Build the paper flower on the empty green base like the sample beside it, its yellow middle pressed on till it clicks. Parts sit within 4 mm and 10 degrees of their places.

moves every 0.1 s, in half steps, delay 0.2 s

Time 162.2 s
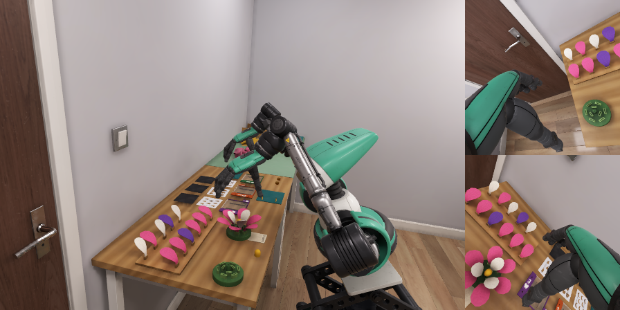C519 R513605540501600500400501504096t515488623i521606624m504606625r487607622l472604602e568600605 L510598447500600501600500496096t515512623i521394624m504394625r487393622l472396602e568605390

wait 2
Li501500500r500511501l500502501
Li502500500m501500500r500542494l502524507
Li502500500m502500500r502563467l506554496
Lr503551448l507561468
Ll505539455
Ll501511465
Ll500499484
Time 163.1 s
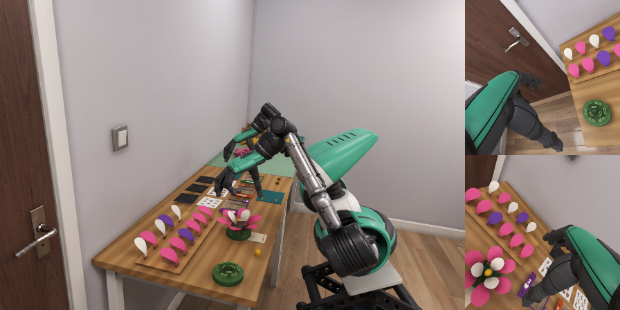C519 R513605540501600500400501504096t515488623i521606624m504606625r487607622l472604602e568600605 L510598447500600501600500496096t515512623i523394624m506394625r489457591l477450598e568605390

Lr500499495l500499494
R502494500 L502494500
R504482501e492496497 L504482501e487496504
R506466499500500502500e490486496 L506466499500500502500e483488505
R506454499e495472495 L508454499e487474506
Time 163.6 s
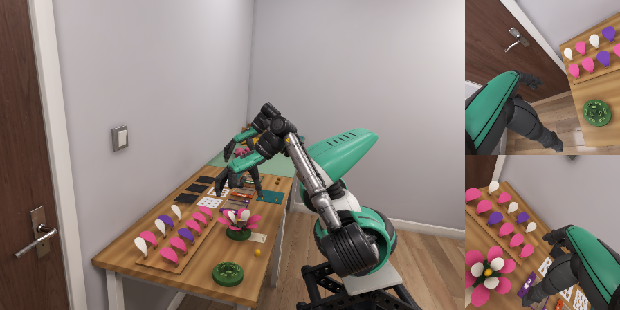C519 R513605540501600500400501504096t515488623i521606624m504606625r487607622l472604602e568600605 L510598447500600501600500496096t515512623i523394624m506394625r490460567l478461560e568604390

R506448499e497464493 L508448499500500502500e490466509
R504444501e499458492 L504444501e492462511
R500446500e503456492 L500448500e496460511
R500456500e507460495 L498458500e501462506
R500464500e508464499 L500464500e503466505
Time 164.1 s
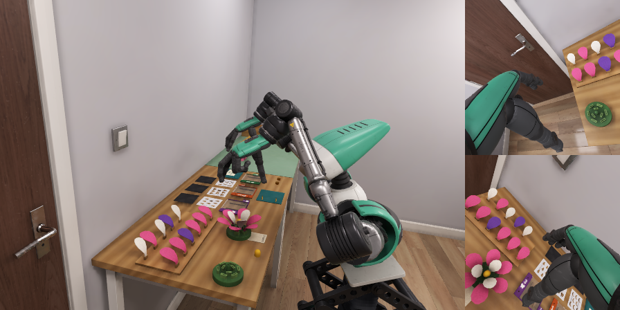C519 R515593539500600500400500504096t515488623i521606624m504606625r487607622l472604602e567593603 L512586447498600501600502496096t515512623i523394624m506394625r490460566l478461560e565598393

R500460500500500502500e509462497 L500460500e503464505
R500460500e509462497 L500460500e503464505
R500462500e509462497 L500462500e503464505
R500462500e507460495 L500462500e503464505
R498460500e507458495 L498460500e503464507
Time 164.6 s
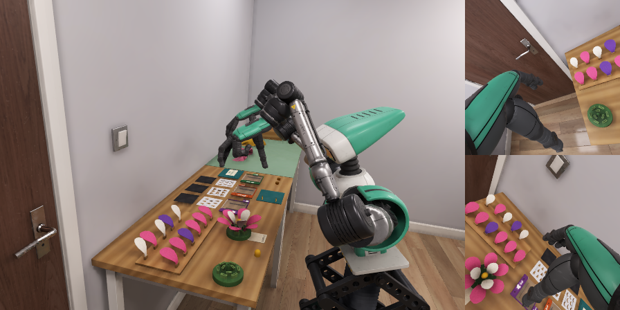C519 R515582540499600500400499504096t515488623i521606624m504606625r487607622l472604602e568582602 L511575447498600500600502496096t515512623i523394624m506394625r490460566l478461560e565588394

R498458500e509458495 L498460502e503462507
R498462500e507460495 L498462500e503466507
R498462500e505462495 L500462500e501466508
R498460500500500498500e505460495 L498460500e498466510
R498458502e507458495 L498458502e498464512
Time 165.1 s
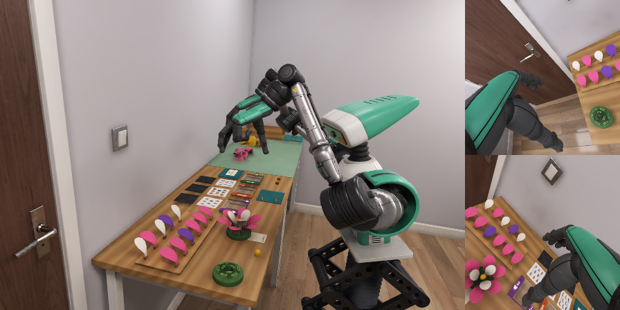C519 R514572540499600500400499504096t515488623i521606624m504606625r487607622l472604602e570572601 L511565447498600500600502496096t515512623i523394624m506394625r490460566l478461560e566578396

R498464502e507462497 L496464501500500498500e498470512
R498474500e504470499 L496474501e497478508
R496486499 L496486499e492492509
R496496499 L498496500e490504509
R498504500500500498500 L498504500
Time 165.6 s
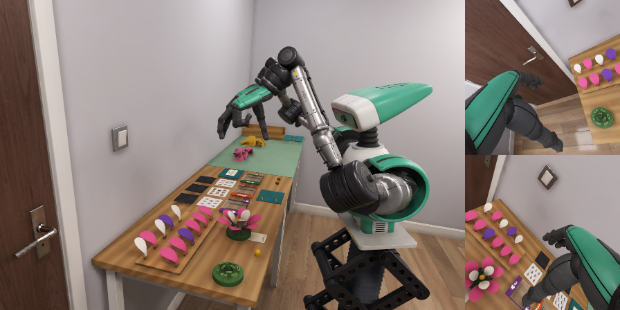C519 R514562540500600500400500504096t515488623i521606624m504606625r487607622l472604602e572562600 L510556447499600501600501496096t515512623i523394624m506394625r490460566l478461560e565571399

hold
hold
hold
R520496528500504502500e525496522 L512524514500498500500t500495501i501508501m500505500e509502483
R537496555500510500500e553490546 L517556529500494500500t500490501i501514501m500511500e523504471
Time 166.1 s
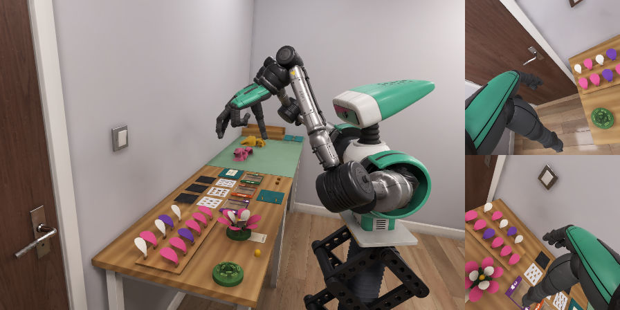C519 R513563540501600500400501504096t515488623i521606624m504606625r487607622l472604602e572562600 L509556447500600500600500496096t515512623i523394624m506394625r490460566l478461560e564571399

R553496582500514500500e571494559 L525584545500492500500t500488501i500514501m500512500e531504459
R561496594500514500500 L530598552500492500500t500487500i500512500m500512500e534500465
R563498598500516500500 L531610556500492500500t500488500i500511500m500512500e523510473
R563500598500516500500 L531616556500490498500t500487500i500511500m500512500e504522489
R561498596500516500500 L529612556500490500500t500487500i500510500m500512500
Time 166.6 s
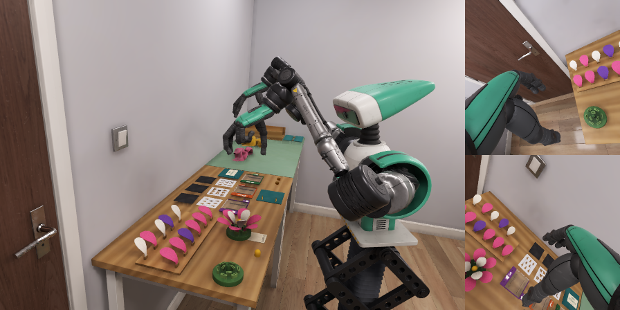C519 R522562554500600500401500512096t515488623i521606624m504606625r487607622l472604602e584561611 L514571455499600500600501501075t515499624i524411626m506407625r490460566l478461560e570572393

R563500598500516498500 L529614556500490500500t500490500i500505500m500510500
R563498596500516498500 L531612558502490500500t500497500i500504500m500505500
R561498594500516498500 L533614558500490500500t500498500m500503500
R551498580502514498500 L531614556500490500500t500495499i500505499m500503499r500500499l500500499e468528531
R540498562502510500500 L531614556500490500500t500499500i500501500m500501500
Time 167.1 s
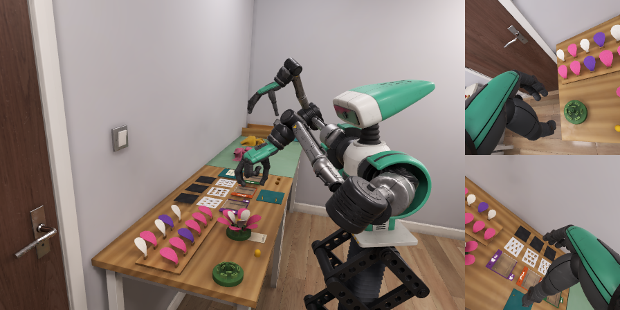C519 R538562579500600499403501526096t515488623i521606624m504606625r487607622l472604602e601570623 L521601470499600500599501510044t515483624i524424626m506424625r490460566l478461560e568579393

R523500534e529510507 L529612556500490498500i500499500
Re516500503 L529614556500490498500t500501500
L526614549500490500500r500500501
L522612540
L514610525502496500500
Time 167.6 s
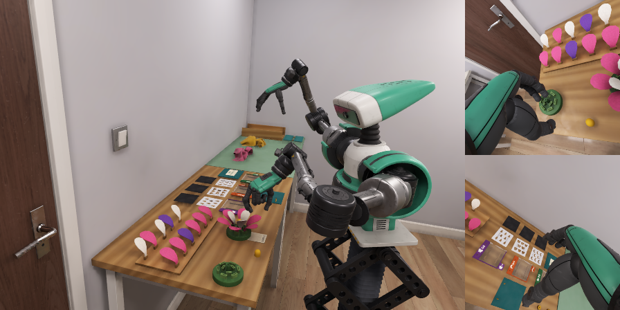C519 R547562593500600499406500533096t515488623i521606624m504606625r487607622l472604602e611575626 L529631485500600500598500519041t515482624i524425625m506425625r490460566l478461559e558589404

L508600512e497544516
L504582503
L502558500
L500530500
R500498500 L500510500
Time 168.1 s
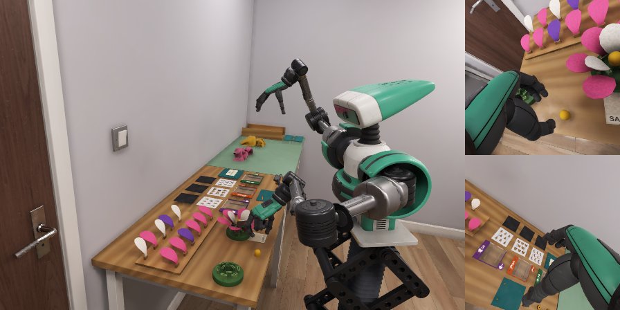C519 R546562593500600500406501533096t515488623i521606624m504606625r487607622l472604602e611575626 L532658491500600500597500523041t515481624i524425625m506425625r490460566l478461559e555601411

L500500500
hold
hold
Le509528497
Le519558497
Le525570498
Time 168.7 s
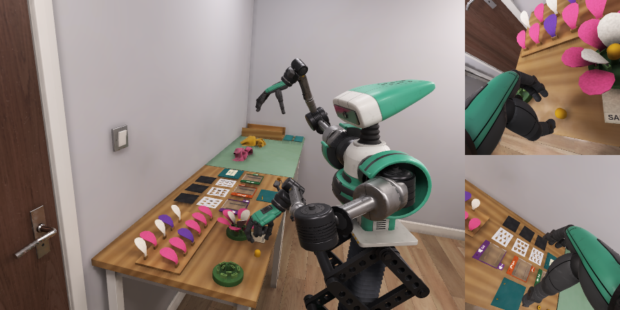C519 R546562593500600500406500533096t515488623i521606624m504606625r487607622l472604602e611575626 L532662491500600500597500523041t515481624i524425625m506425625r490460566l478461559e556603411

Le528570501
Le530570503
Le533568508
Le534568512
Le538566517
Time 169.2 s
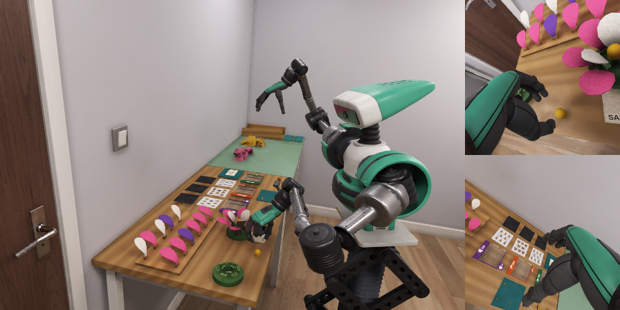C519 R546562593500600500406500533096t515488623i521606624m504606625r487607622l472604602e611575626 L532662491500600500597500523041t515481624i524425625m506425625r490460566l478461559e562619411

Le539564519
Le541560521
Le533546520
hold
hold
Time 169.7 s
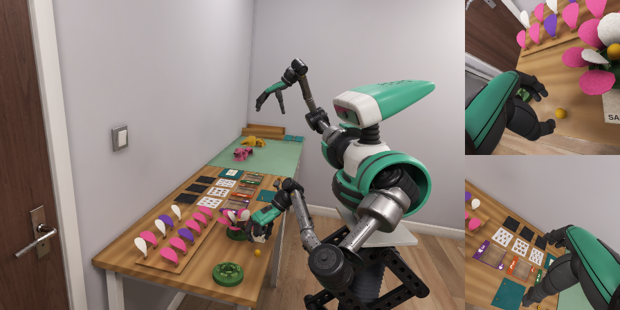C519 R546562593500600500406500533096t515488623i521606624m504606625r487607622l472604602e611575626 L532662491500600500597500523041t515481624i524425625m506425625r490460566l478461559e571636415

hold
L496524497t500499500i500502500m501502500
L494550497498500500500t500497500r500500499
L496562497t501487498i499507499m500506498r500500498l501499499
L498556500t500499500i500501500m500501500r499500500l501500500
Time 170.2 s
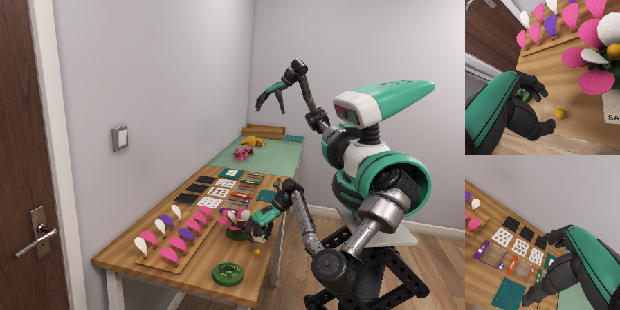C519 R546562593500600500406500533096t515488623i521606624m504606625r487607622l472604602e611575626 L532663491500600500597500523041t515481624i524425625m506425625r490460566l478461559e574639416

L500550500t500490498i499506499m500506499r500500499l500500499
L500544500t499505501i500498500m500499501r500500501l500500501
L500528500
hold
Lt500505501i501497501m500498501
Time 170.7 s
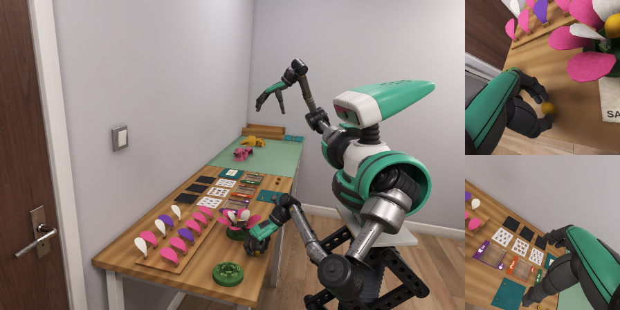C519 R546562593500600500406500533096t515488623i521606624m504606625r487607622l472604602e611575626 L531677490500600499597500523026t515472623i523431625m507431624r490460565l479461559e578642414

Lt500506501
Lt500502501i501500501m500502501
Lt500498501i500503501m500504501
Li500504500m500505500
Lt500496500i500506500m500506500
Lt500494500i500507500m500506500
Li500505500m500506500
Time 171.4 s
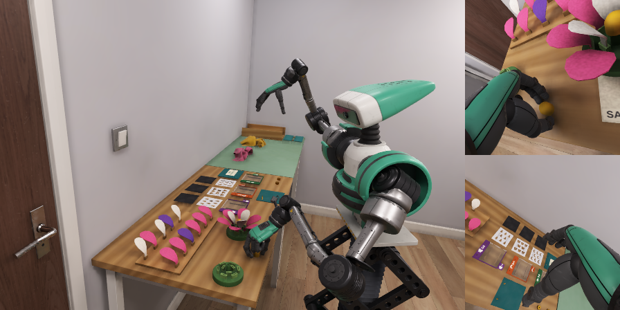C519 R547562593500600500406500533096t515488623i521606624m504606625r487607622l472604602e611575626 L531678490500600500597500523029t515476625i524431626m506432626r490460566l479461560e579642414

Lt500494500i500506500m500506500
Lt500493499i500507499m500506499
Lt500498500i500506500m500506500
Lt501493498i499503499m500502499
Lt502486496i499505498m500504497r500500498l500500498
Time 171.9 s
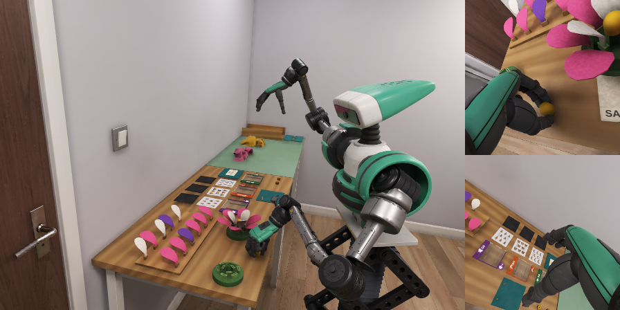C519 R547562593500600500406500533096t515488623i521606624m504606625r487607622l472604602e611575626 L531678491500600500597500523017t515473625i524439626m506441626r490460566l479461560e579642414

Lt502478493i498507497m499506496r500500497
L500504498t502478493i498509496m499507496l501500497
L500486498r500500497
L500462498t503481494i498510496r500500497l501499497
L498430500t503484496i499510497m500506498r500500497e477482504
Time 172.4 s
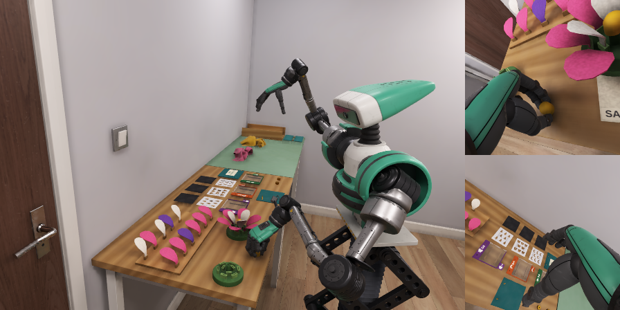C519 R547562593500600500406500533096t515488623i521606624m504606625r487607622l472604602e611575626 L531678491500600500597500523013t514470624i524440625m506443625r490460564l479461557e579642414

L498410500t503487497i499509498m500504499r500500497l500500498e468478509
L490398500m500505498r500500497l500500498e463474516
L476398500498500500500i498510497l500500498e458472523
L437420499491500505500t502485495i498511496m500506497r500499498l500499498
L403450496482500509500t501487496i498509496m500504498r500499498
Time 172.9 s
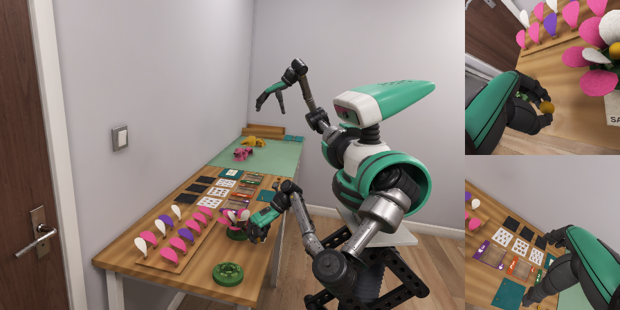C519 R546562593500600500406500533096t515488623i521606624m504606625r487607622l472604602e611575626 L530661490500600500597500523013t515469624i524439626m506443625r490460559l479460554e573638416

L386476477475500514500i498509497l500499499
L393492451473500518500t502485496i498510497m500505498r499499499l500499499
L437504416473500518500t503483495i498511497m500506498e502470450
R502498498 L485514396475500518500t503482494i497512496m500507497r500498499e526480421
L509534410482500513500t503485495i497511496m500506497
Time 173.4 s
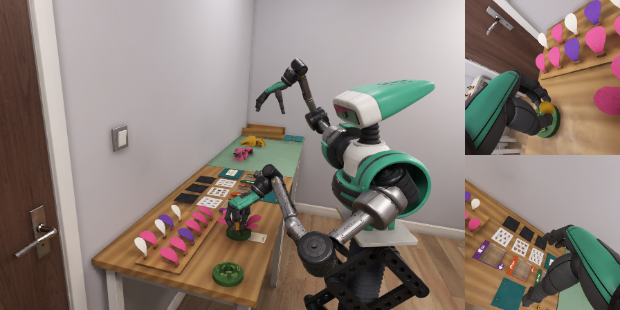C519 R546562593500600500406501533096t515488623i521606624m504606625r487607622l472604602e611574626 L508648485492598484597512522013t514470624i524439626m506443625r490459557l478459551e563629420

L512554441489500506500t502487497i498509497m500504498
L507562473
L501556492
L500536500
hold
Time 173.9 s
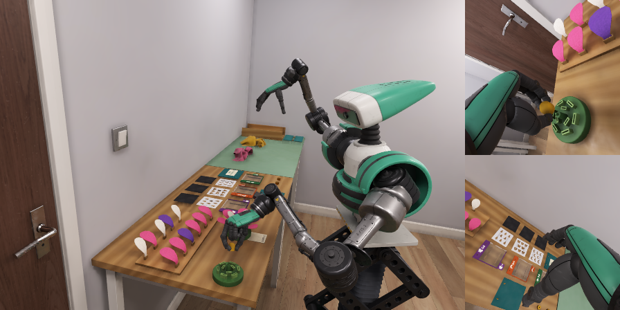C519 R547562592500600500406500533096t515488623i521606624m504606625r487607622l472604602e611575626 L507658466484594470595523519014t515470624i524439626m506443625r490457556l478458551e570628406

hold
hold
L499502494504502503500
L498506486507502505500
L497508479509502508500
